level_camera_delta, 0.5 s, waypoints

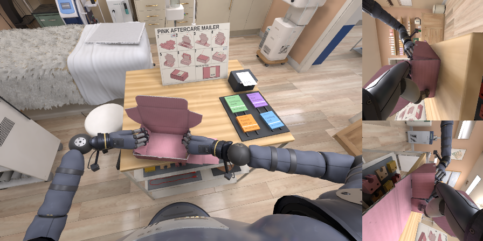R 38 564 304, -26 58 77, -96 -10 -25, 0, tips 15 42 124, 21 54 125, 4 54 125, -12 53 122, -27 51 109. L -172 564 318, 41 60 68, -91 23 35, 26, tips 15 -27 124, 21 -71 125, 5 -65 125, -13 -62 122, -28 -63 109. Base. Head -8 54. Camera 1482, 0 81 59, 100 0 0

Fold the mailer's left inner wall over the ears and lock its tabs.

R501505499509500500500t507532483i498481491m500492496r501492496l500500500 L505497497500510493522t500509501i500486500m500489500r500486500l500486500
